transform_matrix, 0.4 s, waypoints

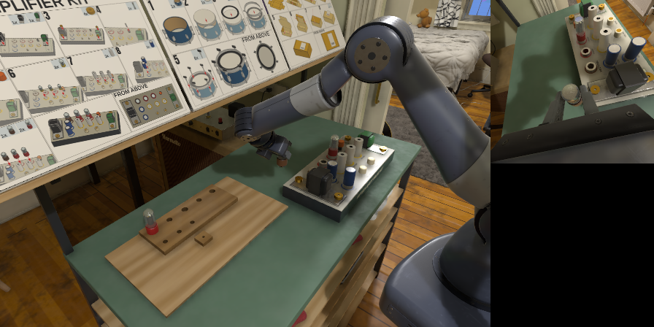R 605 67 154, 21 -68 -70, -96 -29 0, 32. Base. Camera -27 611 647, 71 -46 -54, -56 -83 -2
matrix: 0.209 -0.956 0.208 0.605 -0.672 -0.295 -0.680 0.067 0.711 0.002 -0.703 0.154; gripper: 0.032
base: 0.000 0.000 0.000

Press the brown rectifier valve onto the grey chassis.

matrix: 0.013 -1.000 0.009 0.576 -0.710 -0.016 -0.704 -0.036 0.704 0.003 -0.710 0.142; gripper: 0.019
